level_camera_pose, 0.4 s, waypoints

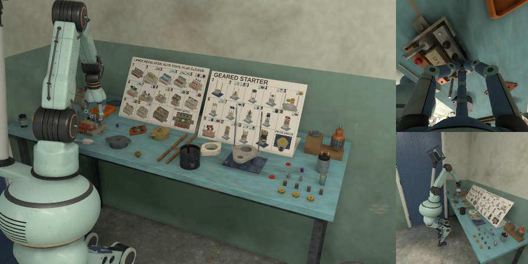R -448 733 1621, 0 100 0, 99 0 11, 9, tips 0 -12 146, 12 6 146, -10 6 146. Base. Camera 783, 1 44 90, 100 -1 0
R388683655500600500599500511009t500500500i500500500m500500500 B500500500

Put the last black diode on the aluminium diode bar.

R388683655500600500599500511018t500495500i503502500m496502500
